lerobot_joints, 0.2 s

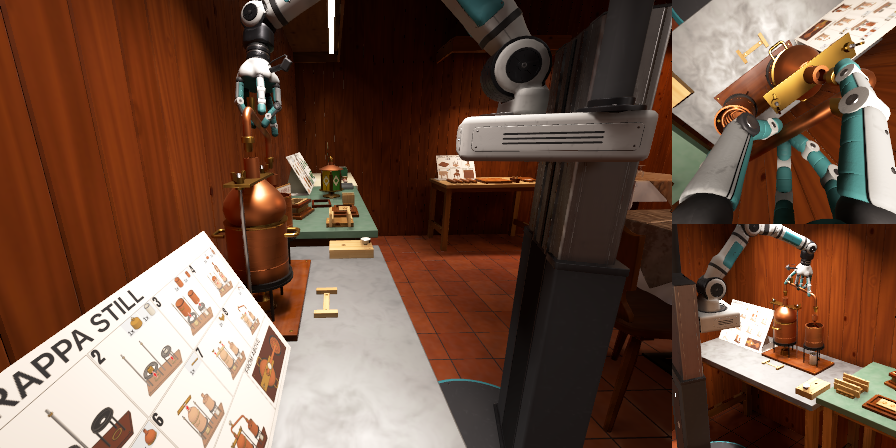R joints -8 32 82 16 68 -20, 647 148 474, -5 25 -97, 93 36 4, 14, tips 0 -17 147, 89 -29 145, 9 11 146, -8 11 146, -89 -29 145. Torso joints 842. Base. Camera 189 844 425, 33 -91 -26, -94 -34 -2
{"j1.pos": -8.0, "j2.pos": 31.8, "j3.pos": 82.5, "j4.pos": 15.8, "j5.pos": 67.6, "j6.pos": -20.0, "grip.pos": 9, "thumb_x.pos": 0.0, "thumb_y.pos": -16.8, "thumb_z.pos": 146.6, "index_x.pos": 89.2, "index_y.pos": -29.1, "index_z.pos": 145.4, "middle_x.pos": 8.6, "middle_y.pos": 11.4, "middle_z.pos": 145.8, "ring_x.pos": -7.9, "ring_y.pos": 11.1, "ring_z.pos": 145.9, "little_x.pos": -88.9, "little_y.pos": -29.3, "little_z.pos": 145.4, "t1.pos": 842.4, "forward.pos": 0.0, "left.pos": 0.0, "turn_left.pos": 0.0}

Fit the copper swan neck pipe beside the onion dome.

{"j1.pos": -7.9, "j2.pos": 32.0, "j3.pos": 82.4, "j4.pos": 16.0, "j5.pos": 67.7, "j6.pos": -20.1, "grip.pos": 0, "thumb_x.pos": 0.0, "thumb_y.pos": 2.9, "thumb_z.pos": 134.2, "index_x.pos": 89.1, "index_y.pos": -29.2, "index_z.pos": 145.4, "middle_x.pos": 8.5, "middle_y.pos": -2.6, "middle_z.pos": 138.8, "ring_x.pos": -7.8, "ring_y.pos": -3.8, "ring_z.pos": 138.8, "little_x.pos": -88.7, "little_y.pos": -29.3, "little_z.pos": 145.5, "t1.pos": 842.5, "forward.pos": 0.0, "left.pos": 0.2, "turn_left.pos": 0.0}
